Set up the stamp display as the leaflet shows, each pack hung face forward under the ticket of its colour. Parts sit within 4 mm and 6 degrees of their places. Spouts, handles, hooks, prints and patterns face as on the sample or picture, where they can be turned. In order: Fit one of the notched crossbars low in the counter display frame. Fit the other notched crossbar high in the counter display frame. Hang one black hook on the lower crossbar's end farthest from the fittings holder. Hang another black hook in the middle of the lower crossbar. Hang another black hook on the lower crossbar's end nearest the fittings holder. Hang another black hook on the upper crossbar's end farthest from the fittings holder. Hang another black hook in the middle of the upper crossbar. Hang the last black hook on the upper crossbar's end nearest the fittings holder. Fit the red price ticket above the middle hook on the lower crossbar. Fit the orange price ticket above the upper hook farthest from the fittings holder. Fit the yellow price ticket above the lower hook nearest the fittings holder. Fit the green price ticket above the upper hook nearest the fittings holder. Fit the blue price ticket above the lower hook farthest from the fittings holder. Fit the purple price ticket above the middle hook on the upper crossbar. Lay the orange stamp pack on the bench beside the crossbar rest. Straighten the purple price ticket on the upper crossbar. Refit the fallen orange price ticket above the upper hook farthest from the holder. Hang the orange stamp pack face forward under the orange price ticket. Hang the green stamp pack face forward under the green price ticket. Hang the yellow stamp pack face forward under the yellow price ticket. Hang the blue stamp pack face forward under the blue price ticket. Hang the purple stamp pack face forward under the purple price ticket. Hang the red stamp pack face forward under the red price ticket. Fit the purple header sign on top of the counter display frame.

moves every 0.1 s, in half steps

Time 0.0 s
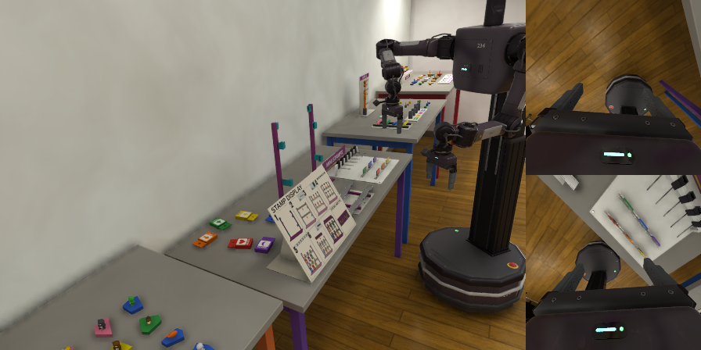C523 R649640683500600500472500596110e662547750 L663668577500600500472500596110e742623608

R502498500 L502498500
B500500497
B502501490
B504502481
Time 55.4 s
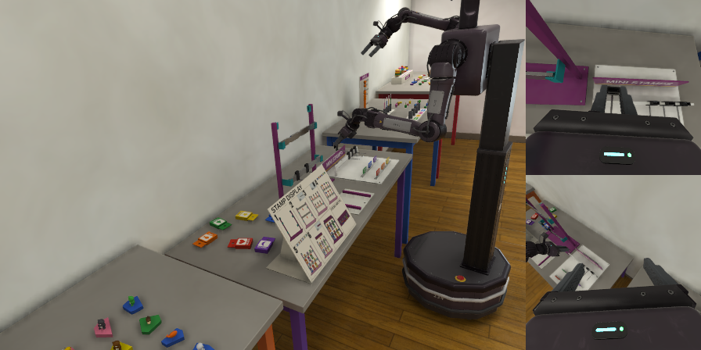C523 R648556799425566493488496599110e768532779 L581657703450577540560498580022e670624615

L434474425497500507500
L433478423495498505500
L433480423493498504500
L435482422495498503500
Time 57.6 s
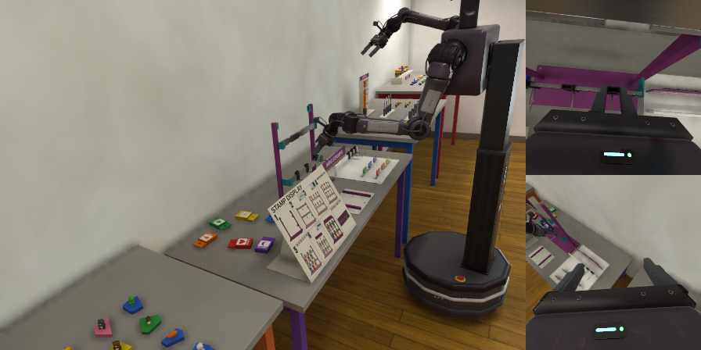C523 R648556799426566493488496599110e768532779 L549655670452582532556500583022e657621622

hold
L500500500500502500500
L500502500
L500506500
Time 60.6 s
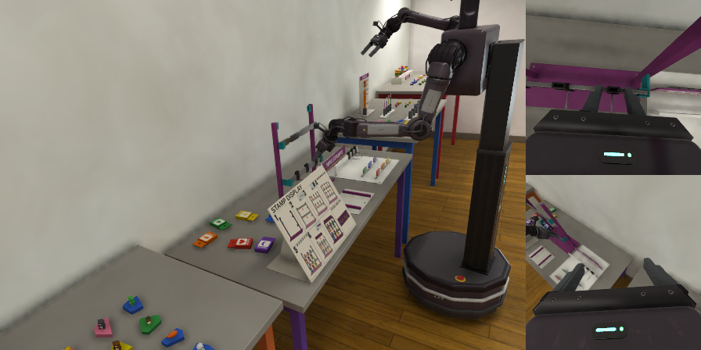C523 R648556799426566493488496599110e768532779 L549662670452582533557500582041e657621620

L536454488
L559458507498504502500
L575474534497508505500
L584492555497510505500
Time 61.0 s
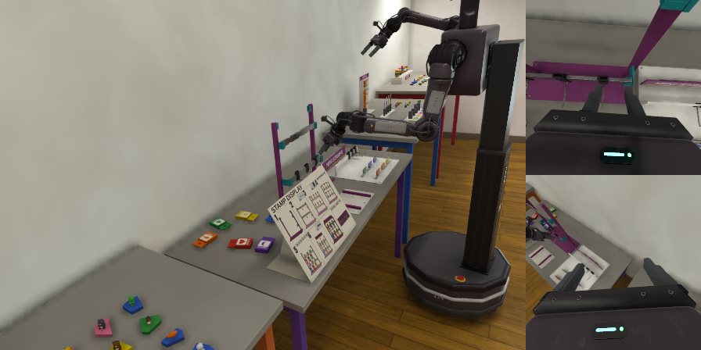C523 R648556799426566493488496599110e768532779 L560654672452581533559502581041e667623620

L585506567497510503500
L582514574498508500500
L579518574502506498500
L577526575506502492500
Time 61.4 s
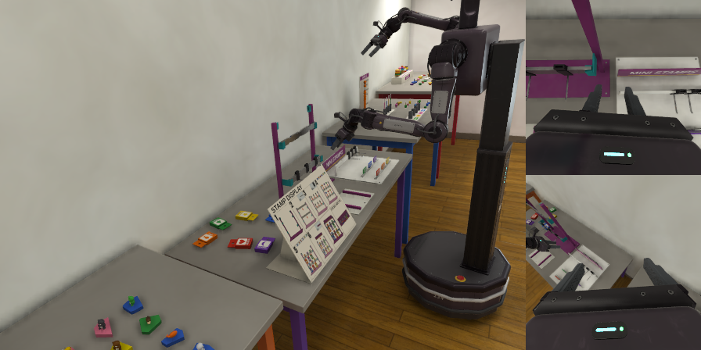C523 R648556799425566493488496599110e768532779 L578657688453581535564504577041e673624613

L573530578510498490500
L572534580508496492500
L567534579508494498500
L565538578507494505500
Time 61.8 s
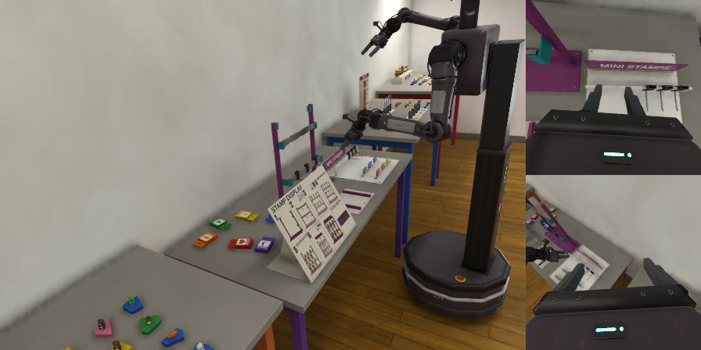C523 R648556799425566493488496599110e768532779 L594664706456581538561496579041e672623612

L562540576507494511500
L556540573505494513500
L549542569503494514500
L532538558503494512500
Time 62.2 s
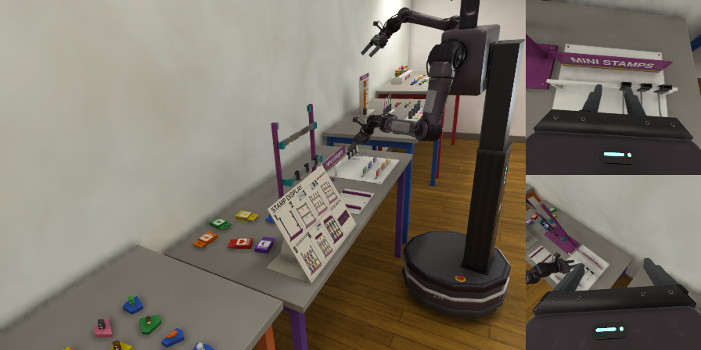C523 R648556799426566493488496599110e768532779 L606674723447576539558498582041e664623617

L512536544502496508500
L495536530
L484532518
L487518507
